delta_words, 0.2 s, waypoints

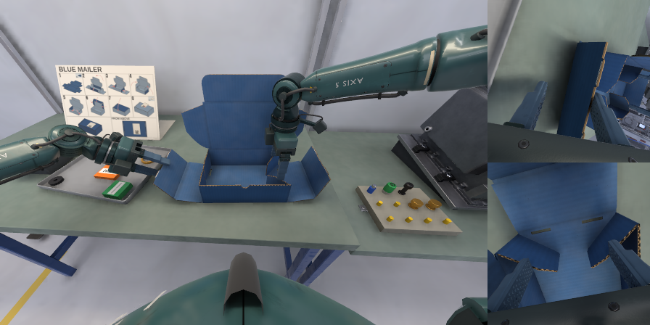R 102 322 365, 1 100 0, 2 0 -100, 94. L -255 345 370, 74 63 24, 65 -76 1, 53. Base. Head 0 41. Camera 405, 0 66 75, 100 0 0

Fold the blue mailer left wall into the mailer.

R down 16 tipnear 1 open 1 L right 1 down 6 away 1 tipaway 0 close 1 B500500500 E500500
